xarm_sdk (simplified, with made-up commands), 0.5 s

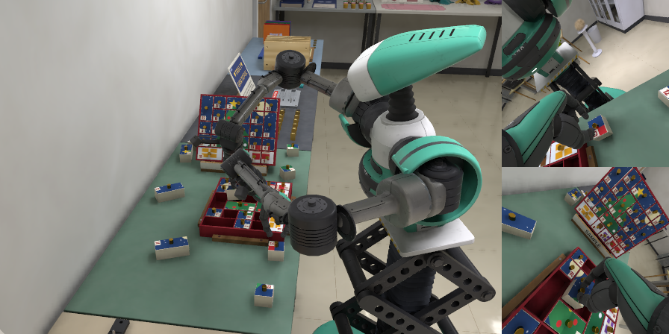R 471 -234 86, -8 15 -99, -11 -98 -14, 1, tips 15 35 125, 16 57 126, 7 44 68, -10 41 61, -21 40 55. L 373 30 78, 0 1 -100, 99 -14 0, 10, tips 15 -29 125, 15 -64 126, 7 -44 74, -10 -40 66, -22 -39 60. Base. Camera 533 1078 826, -8 -88 -46, -100 9 0
right.set_servo_cartesian([471.5, -234.3, 86.1, -172.1, 5.7, -5.7])
right.set_gripper_position(7)
right.move_thumb(15.0, 34.8, 124.5)
right.move_index(16.1, 57.3, 126.0)
right.move_middle(6.7, 43.8, 68.3)
right.move_ring(-9.8, 40.9, 61.2)
right.move_little(-20.9, 40.3, 55.3)
left.set_servo_cartesian([372.7, 30.4, 77.8, -179.8, -0.4, 81.9])
left.set_gripper_position(86)
left.move_thumb(14.8, -29.3, 124.5)
left.move_index(15.0, -64.2, 125.8)
left.move_middle(6.5, -43.6, 73.9)
left.move_ring(-9.7, -40.2, 65.8)
left.move_little(-21.6, -39.4, 59.7)
base.move(0.0, 0.0, 0.0)

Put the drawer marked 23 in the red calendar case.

right.set_servo_cartesian([469.6, -230.8, 73.3, -174.1, 4.2, -5.8])
right.set_gripper_position(4)
right.move_thumb(15.8, 41.6, 122.7)
right.move_index(17.1, 50.4, 123.9)
right.move_middle(6.6, 43.8, 68.8)
right.move_ring(-9.9, 41.1, 61.1)
right.move_little(-20.5, 40.2, 55.1)
left.set_servo_cartesian([371.9, 31.3, 66.6, -179.8, -0.3, 81.9])
left.set_gripper_position(83)
left.move_thumb(14.5, -29.5, 124.7)
left.move_index(14.8, -64.3, 125.8)
left.move_middle(6.5, -43.7, 73.8)
left.move_ring(-9.7, -40.1, 65.7)
left.move_little(-21.4, -39.5, 59.8)
base.move(0.1, 0.1, 0.0)
